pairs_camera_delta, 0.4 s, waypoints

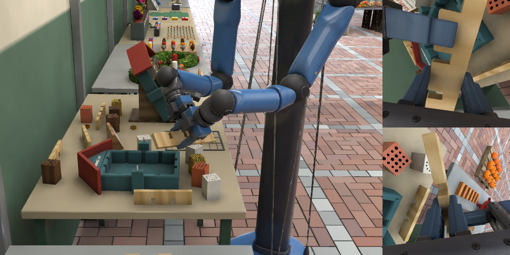R -3 21 1559, 36 88 -31, 59 -47 -66, 13. L -40 33 1505, -58 48 66, 37 88 -31, 49. Base. Camera 797, 2 -93 -36

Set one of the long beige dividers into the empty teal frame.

R: position x=+0 y=+0 z=+0 rotation rx=-0.2 ry=-0.1 rz=+0.0 grip=-13 | L: position x=+0 y=+0 z=+0 rotation rx=-0.1 ry=-0.1 rz=+0.0 grip=+23 | base forward=+0 left=+0 turn_left=+0.0
